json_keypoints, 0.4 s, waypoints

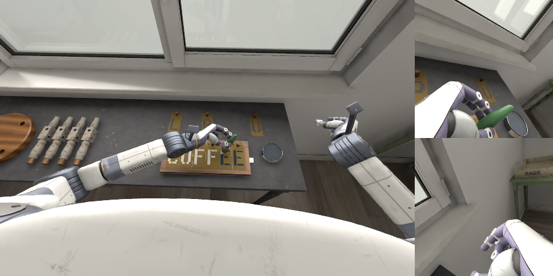R 497 -399 957, 74 20 -64, 26 -96 0, 21, tips 15 22 124, 15 72 125, 6 43 74, -10 40 66, -22 39 60. L 433 -59 876, -15 -89 -42, -99 12 10, 15, tips 14 -32 124, 24 -60 126, 6 -62 125, -10 -43 56, -22 -42 51. Base. Head 4 60. Camera 116 6 1439, 50 3 -87, 7 -100 0
{"right": {"points": [408.3, -423.6, 1034.1, 492.0, -379.7, 957.4, 502.8, -419.2, 957.4], "thumb": [14.8, 21.6, 124.5], "index": [15.3, 72.1, 125.3], "middle": [6.4, 43.1, 74.4], "ring": [-9.7, 40.3, 66.3], "little": [-21.7, 39.2, 59.6]}, "left": {"points": [451.0, 48.6, 927.0, 415.9, -56.6, 878.2, 450.0, -60.8, 874.8], "thumb": [14.2, -31.5, 124.2], "index": [24.4, -60.1, 125.6], "middle": [5.9, -62.0, 125.3], "ring": [-10.0, -43.1, 55.8], "little": [-21.7, -41.7, 51.3]}, "base": [0.0, 0.0, 0.000], "head": [0.071, 1.048]}

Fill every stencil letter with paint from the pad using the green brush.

{"right": {"points": [409.0, -424.2, 1033.4, 492.6, -380.4, 956.6, 503.3, -419.7, 956.7], "thumb": [14.9, 21.1, 124.4], "index": [14.9, 72.6, 125.3], "middle": [6.4, 43.2, 74.6], "ring": [-9.7, 40.3, 66.4], "little": [-21.3, 39.1, 58.9]}, "left": {"points": [450.5, 49.4, 929.8, 422.1, -56.4, 879.8, 442.3, -58.8, 877.7], "thumb": [16.7, -51.5, 118.2], "index": [22.1, -48.9, 121.6], "middle": [5.9, -52.7, 121.2], "ring": [-10.2, -43.4, 55.5], "little": [-21.2, -41.2, 51.8]}, "base": [0.0, 0.1, 0.000]}
